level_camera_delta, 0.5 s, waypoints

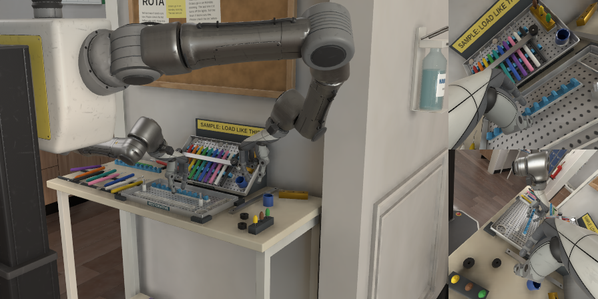R 74 428 1343, -1 100 0, -80 0 60, 8, tips 16 33 134, 17 67 136, 7 47 81, -11 44 71. L -151 517 1531, 3 100 5, -58 6 -81, 12, tips 15 -31 134, 16 -71 135, 7 -46 78, -11 -43 71. Camera 545, 0 25 97, 100 1 0

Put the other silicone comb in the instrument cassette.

R500500500t500500500i500501500m500500500r500500500 L471469548500500500499t500500500i500500500m500499502r500500501
